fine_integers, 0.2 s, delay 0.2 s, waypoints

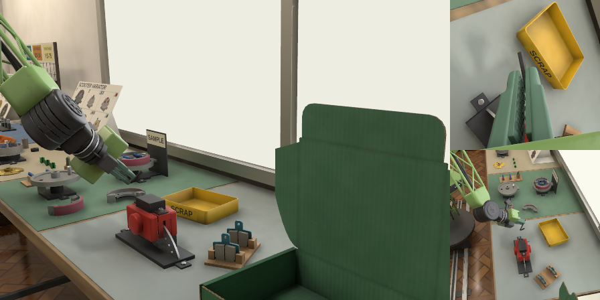R 922 50 108, 36 65 -67, 64 35 69, 5. Base. Camera 1285 -922 395, -15 97 -21, 99 15 -2
92213,5036,10812,12318,25492,12611,457,0,0,0

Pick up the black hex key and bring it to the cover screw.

95820,523,13203,1908,25956,11797,0,-1,-2,6
